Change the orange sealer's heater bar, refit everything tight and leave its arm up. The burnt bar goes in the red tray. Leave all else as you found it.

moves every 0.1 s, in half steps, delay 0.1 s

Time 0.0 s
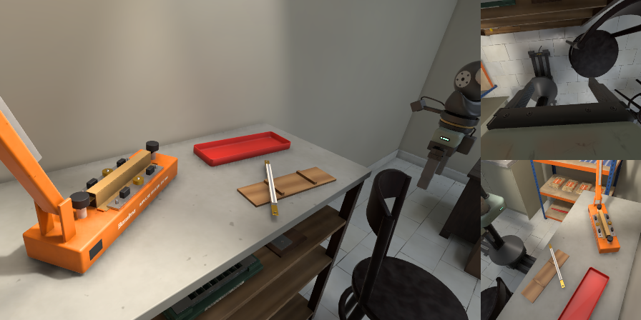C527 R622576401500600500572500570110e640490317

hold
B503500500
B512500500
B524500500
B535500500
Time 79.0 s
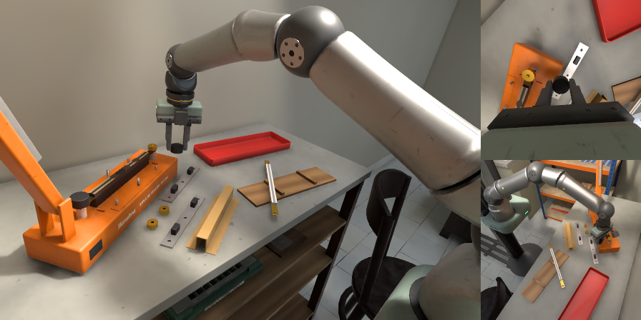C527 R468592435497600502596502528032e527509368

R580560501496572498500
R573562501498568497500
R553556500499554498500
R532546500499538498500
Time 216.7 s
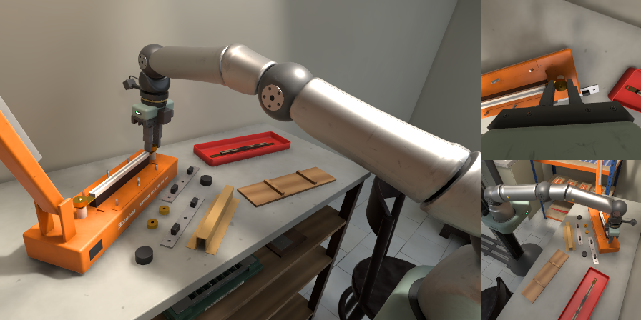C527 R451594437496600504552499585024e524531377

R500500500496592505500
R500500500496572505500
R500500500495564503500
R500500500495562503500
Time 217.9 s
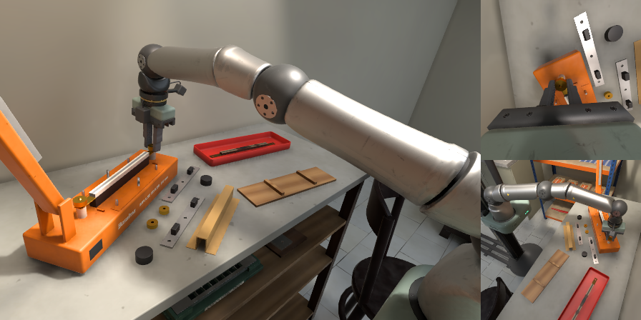C527 R451594436496600503580505440022e522531375

R501500502498546501500
R500500500500486500500
hold
R499500498503488501500
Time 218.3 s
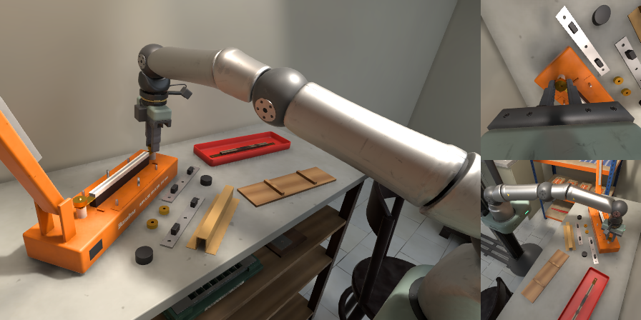C527 R452594437497600503566504425022e522533376

hold
hold
R500500500500500500500
hold
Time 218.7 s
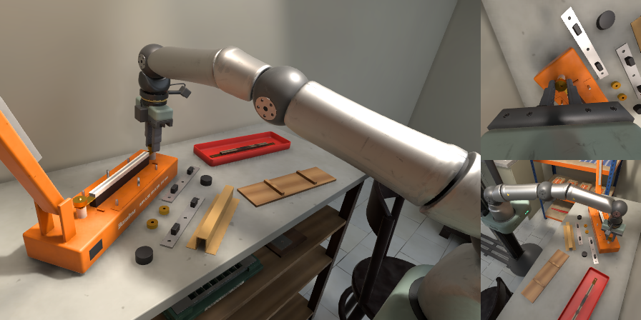C527 R452594437497600503568504427022e522532375

hold
hold
R500500500500500500510
R500500500500500500508
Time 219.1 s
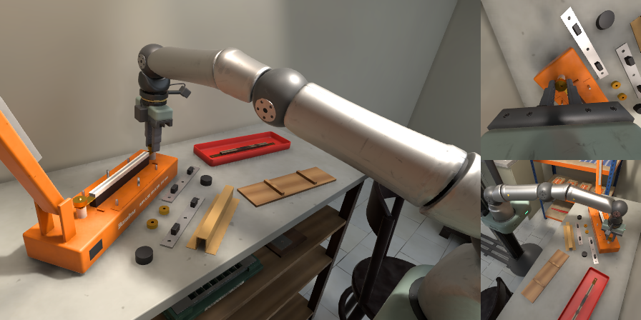C527 R452594437497600503568504427022e522533375

hold
R500500500
hold
hold
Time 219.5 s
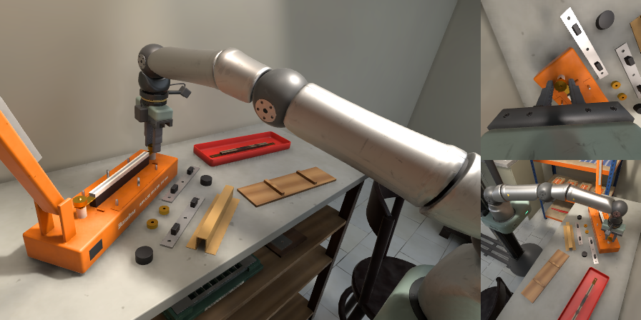C527 R452594437497600503568504427030e522533375

R499482498501496502500
R502466499501492502500
R514464495500486500500
R533476495501476497500
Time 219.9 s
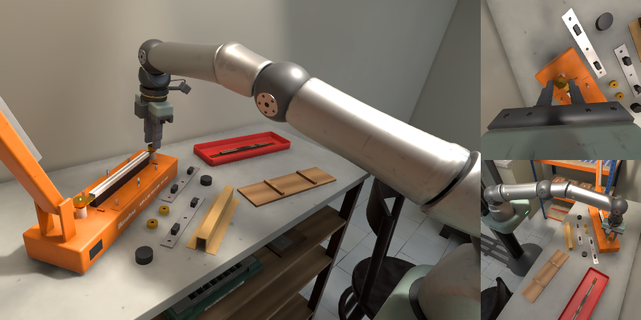C527 R452590436496600503570505429030e522530375

R560494496501464497500
R583514497499454498514
R594532499498452497500
R598542499499454496500
